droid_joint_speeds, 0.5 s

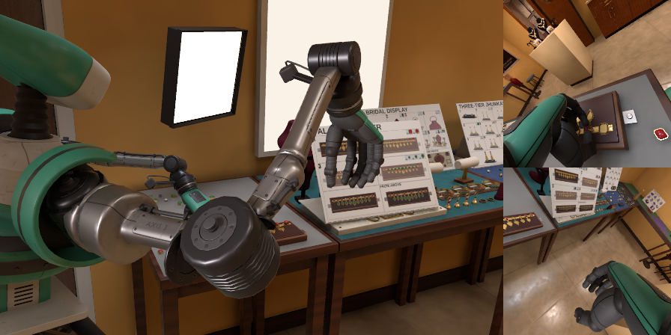R joints 126 85 -78 100 -88 102 -166, 419 -442 338, -19 0 -98, 98 0 -19, 36, tips 15 21 124, 21 72 125, 4 72 125, -12 73 122, -27 75 109. L joints 73 43 -76 101 95 -56 -39, 464 24 25, 1 -7 -100, -5 100 -7, 2, tips 17 -34 106, 19 -57 108, 6 -44 68, -10 -42 60, -22 -40 55. Torso joints 220. Base. Camera -219 -862 600, 67 67 -31, 71 -70 2

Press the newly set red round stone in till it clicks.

[0.00, 0.00, 0.00, 0.00, 0.00, 0.00, 0.00, 0.62, 0.000, 0.000, 0.000, 0.000, 0.000, 0.000, 0.000, 0.000, 0.000, 0.000, 0.000, 0.000, 0.000, 0.000, 0.000, 0.03, 0.01, 0.02, 0.04, 0.00, -0.02, 0.06, 0.93, 0.000, 0.004, 0.001, -0.002, -0.010, 0.000, -0.001, 0.001, 0.010, 0.000, 0.000, 0.004, 0.001, 0.002, 0.006, 0.000, 0.000, 0.000, 0.000]
